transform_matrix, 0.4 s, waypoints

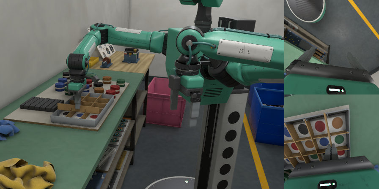R 583 -117 77, 0 0 -100, 45 89 0, 2. L 357 467 268, 0 0 -100, 0 100 0, 110. Base. Camera 726 1153 594, -32 -89 -34, -95 32 5
right matrix: -0.891 0.453 0.002 0.583 0.453 0.891 0.000 -0.117 -0.002 0.001 -1.000 0.077; gripper: 0.002
left matrix: -1.000 -0.001 -0.003 0.357 -0.001 1.000 -0.002 0.467 0.003 -0.002 -1.000 0.268; gripper: 0.110
base: 0.000 0.000 0.000

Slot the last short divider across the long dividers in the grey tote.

right matrix: -0.891 0.454 0.003 0.583 0.454 0.891 0.001 -0.117 -0.002 0.002 -1.000 0.061; gripper: 0.000
left matrix: -1.000 -0.001 -0.002 0.356 -0.001 1.000 -0.001 0.467 0.002 -0.001 -1.000 0.268
